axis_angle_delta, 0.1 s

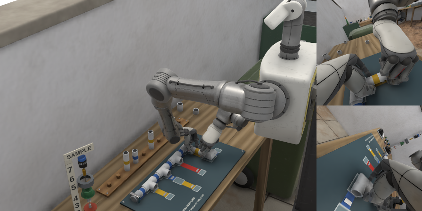R 385 -104 32, 33 -5 -94, 15 99 0, 20, tips 14 24 134, 16 73 135, 7 48 68, -11 47 60. L 444 -115 31, -32 3 -95, 10 99 0, 15, tips 15 -28 134, 17 -69 136, 7 -48 70, -11 -46 63. Base. Camera -135 1336 1245, 40 -75 -52, -89 -45 -4

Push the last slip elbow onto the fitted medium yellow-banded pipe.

right position: 0.0 0.0 0.0; gripper: 2.8; thumb: -0.1 -0.6 0.0; index: 0.0 0.7 0.0; middle: 0.0 -0.1 0.3; ring: 0.0 -0.1 0.3
left position: 0.0 0.0 0.0; gripper: 2.3; thumb: -0.1 0.6 0.0; index: 0.0 -0.8 0.0; middle: 0.0 0.0 0.2; ring: 0.0 0.1 0.2
base: 0.0 0.0 0.0
